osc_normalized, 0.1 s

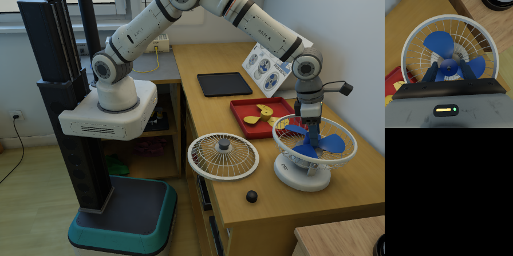R 746 -202 152, 32 -10 -94, -28 -96 0, 56. Base. Camera 464 -886 630, -10 81 -58, 99 13 2

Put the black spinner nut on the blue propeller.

[-0.002, 0.002, 0.048, -0.006, 0.004, 0.021, -0.01, 0.000, 0.000, 0.000]
